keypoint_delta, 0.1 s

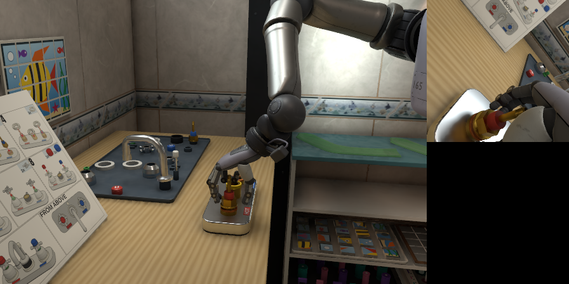R 38 337 727, 0 100 -1, -97 0 24, 42, tips 13 12 104, 20 67 106, 5 66 105, -8 33 55. Base. Camera 396, 0 29 96, 100 -1 0

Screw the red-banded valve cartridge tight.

R499501502491499538512499464t500505500i500497500m500497500r500500500
